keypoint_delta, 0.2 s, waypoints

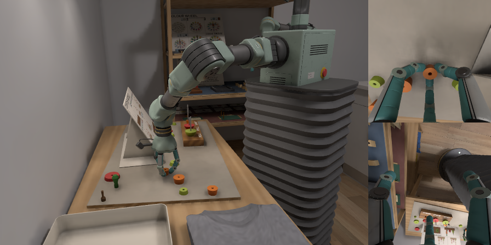R 467 169 1538, 0 100 0, -19 0 -98, 142, tips 0 -82 147, 71 41 147, -71 41 147. L -84 474 884, 0 100 0, -68 0 73, 22, tips 0 20 146, 16 -9 147, -16 -9 146. Base. Camera 1306, -1 30 95, 100 3 0

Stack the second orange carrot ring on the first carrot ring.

R500500500501500500500500500 L500465501510501488490501509t500495499i493503497m507504497 B500500500
